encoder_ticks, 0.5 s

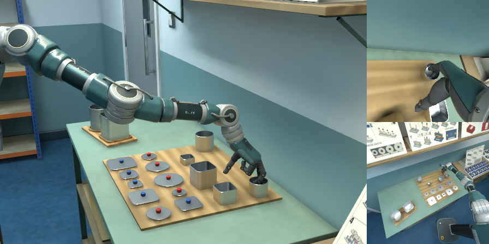R joints -33 57 51 43 47 -58 43, 93 -822 885, 11 20 -97, -23 -95 -22, 93, tips 15 -12 123, 21 104 125, 2 87 123, -9 38 59, -21 38 55. Torso joints 826. Base. Camera -1221 -682 1510, 95 4 -32, 3 -100 -2
1676,2695,2630,2533,2586,1391,2539,93,15,-12,123,21,104,125,2,87,123,-9,38,59,-21,38,55,826,0,0,2048

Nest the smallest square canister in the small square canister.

1548,2650,2716,2771,2602,1310,2575,93,15,-12,123,21,105,124,1,87,123,-10,38,59,-21,38,55,825,0,0,2048
